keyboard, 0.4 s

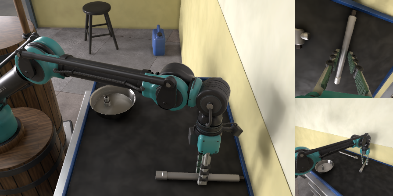R 155 695 469, -1 99 -17, -3 -17 -98, 29. Camera 1673, 0 66 75, 100 0 0

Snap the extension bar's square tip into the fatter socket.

> f2 s1 x29
